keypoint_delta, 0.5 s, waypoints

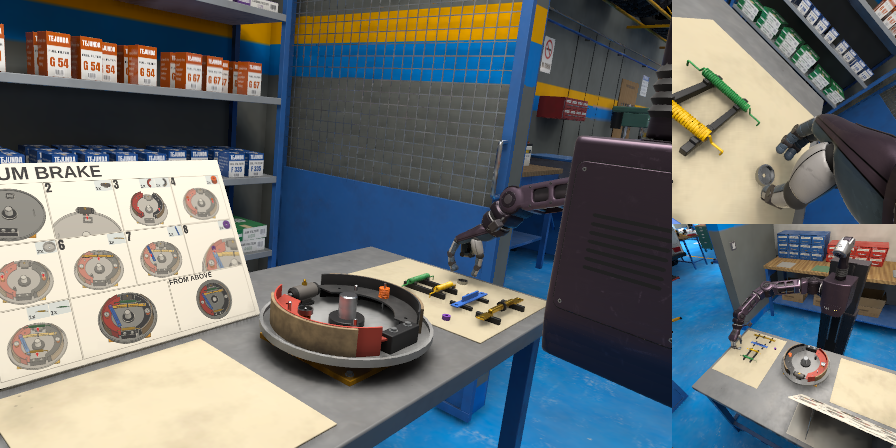R 330 342 1175, 0 100 0, -73 0 68, 38, tips 13 14 105, 20 64 105, 6 65 105, -8 34 56, -18 33 50. Base. Camera 378, 2 22 98, 100 -8 0

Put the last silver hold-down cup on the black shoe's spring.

R500525499486500514515500488t500509500i500489500m500489500r500500500l500500500 B500500500
